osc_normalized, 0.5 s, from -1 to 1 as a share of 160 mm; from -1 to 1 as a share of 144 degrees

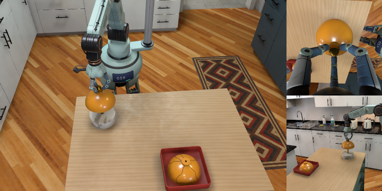R 459 -187 239, 2 -1 -100, -80 60 -2, 33, tips 0 -24 147, 21 12 146, -22 12 147. Base. Camera 1434 -214 1115, -69 18 -70, 24 97 1

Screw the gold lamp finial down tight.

[0.000, 0.000, 0.000, 0.000, 0.000, -0.015, 0.68, 0.000, 0.033, 0.000, -0.022, -0.008, 0.000, 0.032, -0.013, 0.000, 0.000, 0.000, 0.000]
